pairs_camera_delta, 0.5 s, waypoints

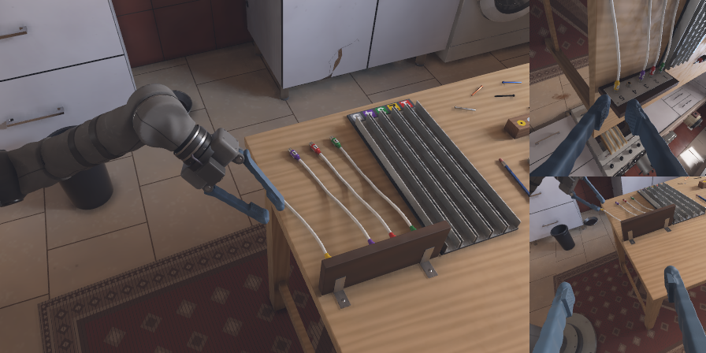R 108 331 446, -7 -28 96, 99 -9 5, 124. L 8 55 840, 71 60 37, 70 -62 -35, 22. Camera 813, -3 -65 -76

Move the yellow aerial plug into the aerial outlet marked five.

R: position x=+0 y=+0 z=+0 rotation rx=-0.1 ry=+0.0 rz=+0.0 | L: position x=-12 y=-8 z=-13 rotation rx=+4.0 ry=-3.9 rz=-2.1 grip=+44
